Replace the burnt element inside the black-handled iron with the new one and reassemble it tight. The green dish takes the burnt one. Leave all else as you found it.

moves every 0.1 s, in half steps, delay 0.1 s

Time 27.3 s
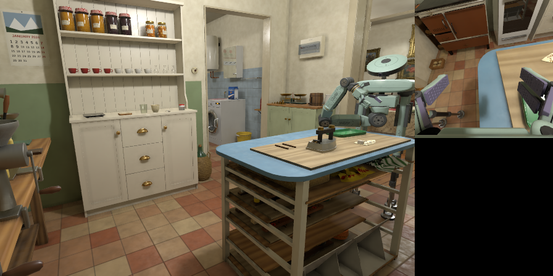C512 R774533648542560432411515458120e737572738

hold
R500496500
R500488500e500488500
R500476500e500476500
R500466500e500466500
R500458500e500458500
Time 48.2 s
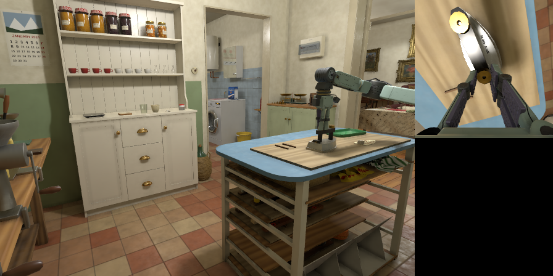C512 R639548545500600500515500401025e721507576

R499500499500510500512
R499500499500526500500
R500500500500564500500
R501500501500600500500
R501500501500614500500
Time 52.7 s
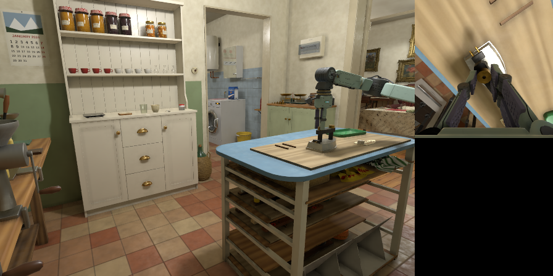C512 R639548545500600500483500599025e722503576

R500502500500382500500
R500502500500384500500e497506500
R500502500500380500500e501490499
R499502499500382500500
R499502499501384499500
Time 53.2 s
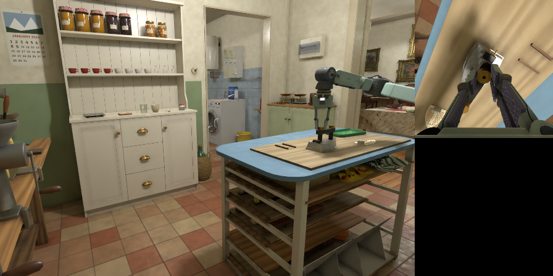C512 R639548545500600500404500527025e722503576

R499502499500382500500e497506500
R499502499500382500500e504488498
R499502499500380500500
R499502499500382500500
R499502499500382500500e500498500
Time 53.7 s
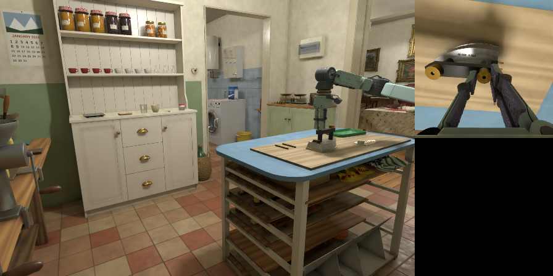C512 R639548545500600500425500434025e722503576

R499502499501380499500e500488497
R499502499501386499500
R499502499501418499500
R500500497500452500500
R500500497500478500500
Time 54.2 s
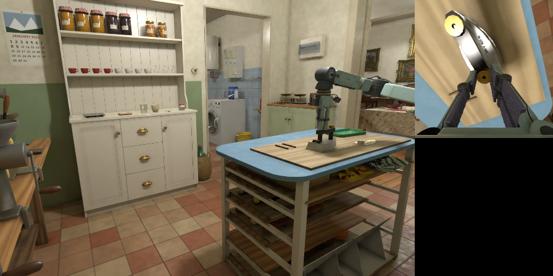C512 R639548545500600500512500401025e721504576

hold
hold
R500500497500510500512
R500502497500526500500
R500500500500564500500
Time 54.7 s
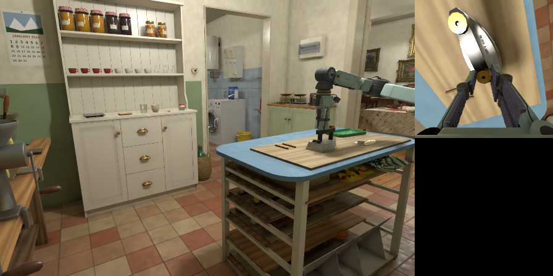C512 R638548544500600500509500400030e721504576

R500500503500600500500
R501500501500614500500
R500500500500620500500
R500498500500620500500
R500500500499618501500e508470494
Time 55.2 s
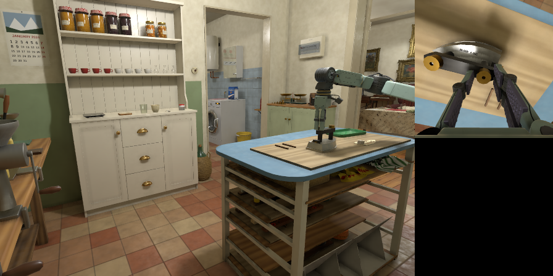C512 R638548545500600500424500435037e722500575

R500500500499618501500
R500500500500618500500
R500500500500618500500
R500500500500616500500e504490498
R500500500500616500500e501502501
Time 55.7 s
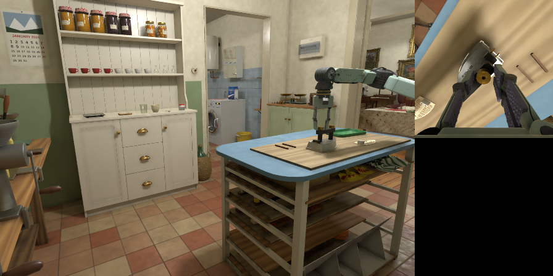C512 R639548544500600500413500550037e724492573

R500500500500618500500
R500500500500618500500e501502501
R500498500501620501500
R500500500500618500500e500508503
R500500500500618500500e499510504
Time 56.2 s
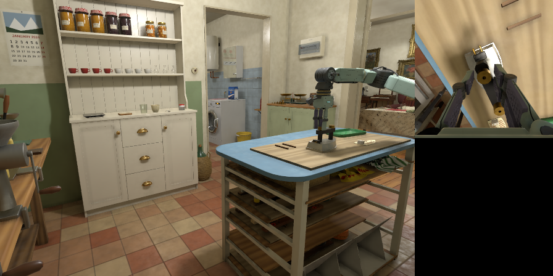C512 R639548544500600500508500600037e724492573

R500502500500616500500
R500500500500620500500e501502501
R500498500500620500500
R499500501500618500500e501504501
R500500500501616501500e500506503
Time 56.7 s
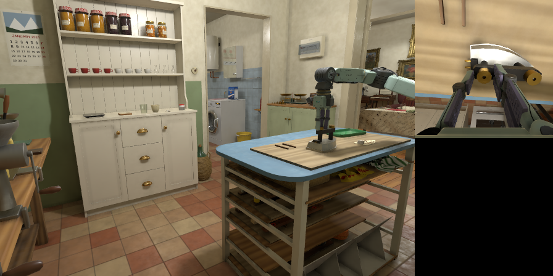C512 R638548545500600500593500537037e724492573

R500500500500620500500
R500500500500620500500e500502500
R500500500500614500500
R500502500500584500500e501496499
R500500500500548500500
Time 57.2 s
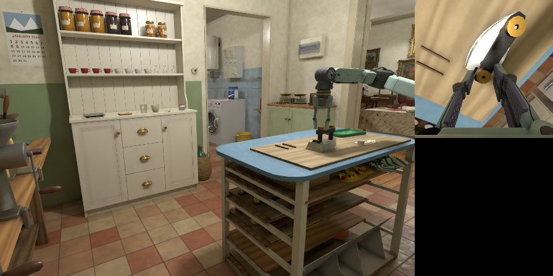C512 R638548545500600500581500441037e724492573

R500498500500520500500
R500500500500506500500
R500500500
hold
R500500500500498500480
R500500500500490500500
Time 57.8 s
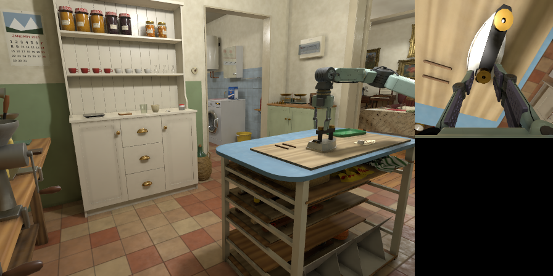C512 R638548545500600500575500434037e724491573

R500500500500474500500
R500500500500438500500
R500500500500402500500
R500500500500386500500
R500500500500384500500
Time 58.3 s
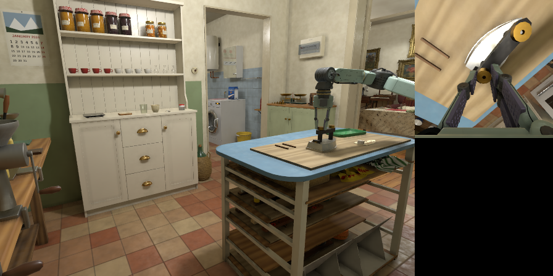C512 R638548545500600500599500484025e723495574

R500500500500382500500
R500500500500380500500
R500500500500382500500e490528505
R500500500500382500500
R500500500500382500500
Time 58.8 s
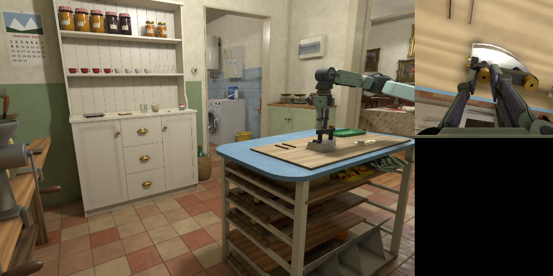C512 R639548545500600500557500582025e722502576

R500500500500384500500
R500500500500382500500e501492499
R500500500500382500500
R500500500500380500500
R499500499500382500500e499498499
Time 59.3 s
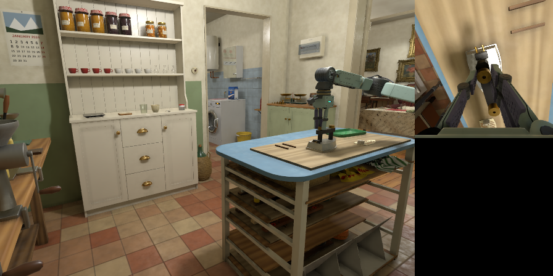C512 R639548545500600500452500588025e721504576

R499500499500382500500e503486497
R499500499500380500500
R499500499500382500500
R499502499500380500500e500498500
R499502499500380500500e501490499
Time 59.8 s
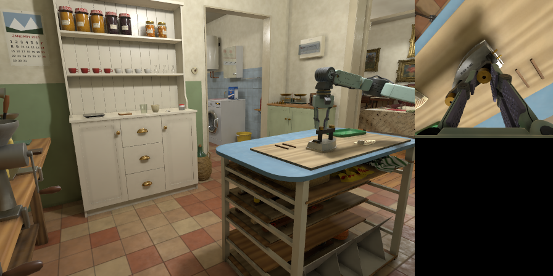C512 R639548545500600500400500495025e721503576

R499502499500380500500
R499502499500380500500
R500502497500384500500e503494500
R501502499500382500500
R501502499500386500500
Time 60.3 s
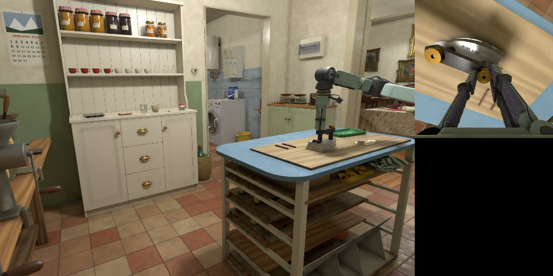C512 R638548545500600500461500408025e722503576

R501500499501418499500
R501500499501452499500
R501500499500478500500
hold
hold
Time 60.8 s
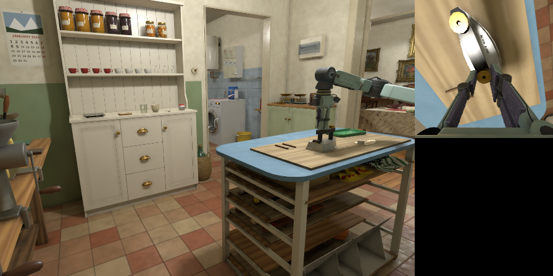C512 R638548545500600500515500401025e721505576

R501500499500512500512
R501500499500528500500
R500500500500564500500e503482497
R499500501500600500500
R500498500500616500500
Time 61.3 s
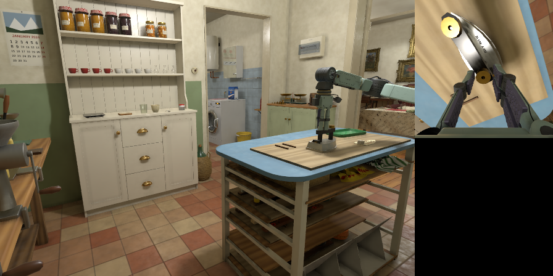C512 R638548545500600500480500402037e722502576

R500500500500616500500
R500500500500618500500
R501500501499620501500
R501500501499620501500
R500500500499616501500
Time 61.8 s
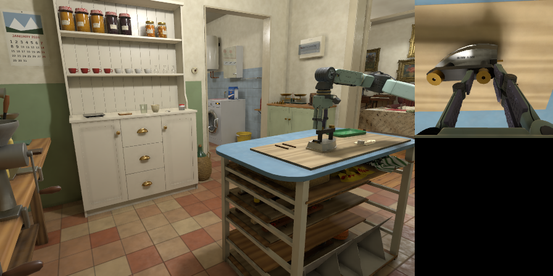C512 R639548545500600500403500474037e723496574

R500500500500620500500
R500500500500620500500
R500498500500618500500e501494499
R500500500499618501500
R500500500499618501500e501504501
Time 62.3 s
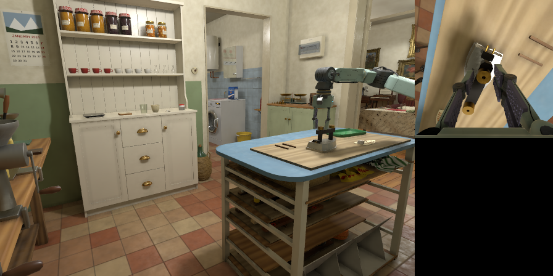C512 R639548545500600500435500576037e724492573

R500500500500618500500e501504501
R500500500500620500500e499498499
R500500500500616500500e499502501
R500500500500616500500
R500500500500618500500e499506501
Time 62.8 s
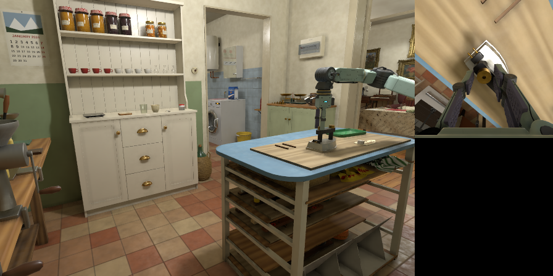C512 R639548545500600500540500592037e724492573

R500500500500618500500e499508501
R500500500500618500500e501498499
R500500500500620500500e501502501
R500500500500618500500
R500500500500618500500e501494499
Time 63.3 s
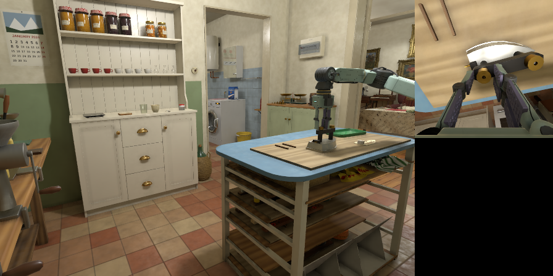C512 R639548545500600500599500515037e724493573

R500500500500614500500e499504501
R500500500500580500500
R500500500500546500500
R500500500500522500500
hold
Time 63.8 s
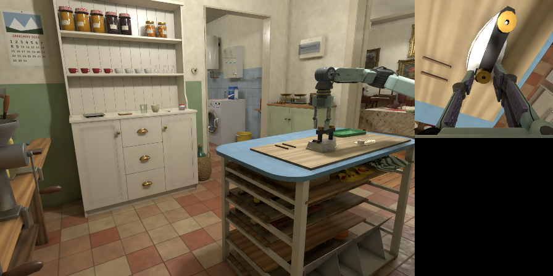C512 R639548544500600500575500434037e724491573

hold
hold
R500500500500490500480
R500500500500474500500
R500500500500436500500
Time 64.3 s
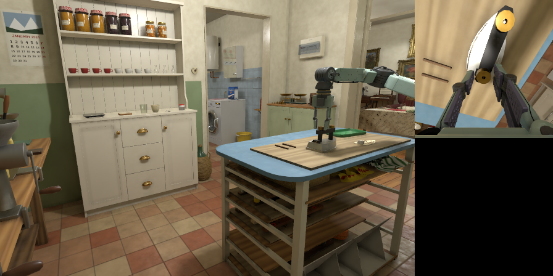C512 R639548545500600500578500437035e724491573

R500500500500400500500e495530509
R501500499500388500500
R501500499500382500500
R500500500500380500500
R500500500500382500500
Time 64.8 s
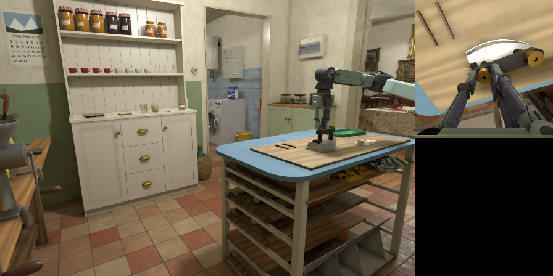C512 R638548545500600500592500539025e723499575

R500500500500382500490
R500500500500382500500
R500500500500382500500
R500500500501380499500e497506500
R500500500500382500500e499496499
